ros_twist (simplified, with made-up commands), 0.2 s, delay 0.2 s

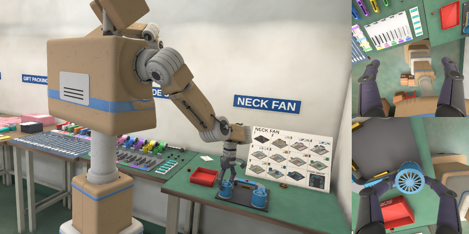R 428 -344 59, 0 0 -100, -99 14 0, 52, tips 0 -35 146, 0 33 146. L 392 116 458, 0 0 -100, 0 -100 0, 126, tips 0 75 146, 0 -74 147. Base. Camera -544 -776 558, 78 60 -18, 62 -78 7

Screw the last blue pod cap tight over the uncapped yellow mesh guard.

right_twist: {linear: {x: -0.002, y: 0.001, z: 0.000}, angular: {x: 0.01, y: 0.02, z: -2.08}}
right_gripper: {position: 0.037}
right_thumb: {thumb_x: 0.000, thumb_y: -0.005, thumb_z: 0.005}
right_index: {index_x: 0.000, index_y: 0.007, index_z: 0.004}
left_twist: {linear: {x: 0.000, y: 0.000, z: 0.000}, angular: {x: 0.00, y: 0.00, z: 0.00}}
left_gripper: {position: 0.126}
left_thumb: {thumb_x: 0.000, thumb_y: 0.000, thumb_z: 0.000}
left_index: {index_x: 0.000, index_y: 0.000, index_z: 0.000}
cmd_vel: {linear: {x: 0.000, y: 0.000}, angular: {z: 0.00}}
